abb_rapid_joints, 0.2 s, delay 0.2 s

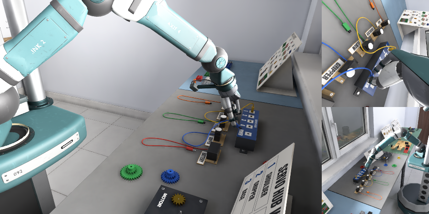R joints -49 42 82 23 -48, 505 498 74, 40 -22 -89, 5 97 -22, 2, tips 16 35 124, 16 59 126, 7 45 64. Torso joints 491. Base. Camera 636 -205 452, -46 77 -44, 86 52 1
MoveAbsJ [-49.5,42.4,82.1,22.9,-48.4], vmax, fine, tool0;
g_MoveTo 1.7;
Set_thumb [16.3,35.4,124.4];
Set_index [15.7,59.1,126.4];
Set_middle [6.7,45.2,63.6];
Set_torso [491.4];
Set_base [0.0,0.0,0.0];

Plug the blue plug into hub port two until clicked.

MoveAbsJ [-51.9,56.3,55.2,54.1,-52.4], vmax, fine, tool0;
g_MoveTo 0.0;
Set_thumb [17.3,51.4,119.4];
Set_index [17.7,44.1,121.4];
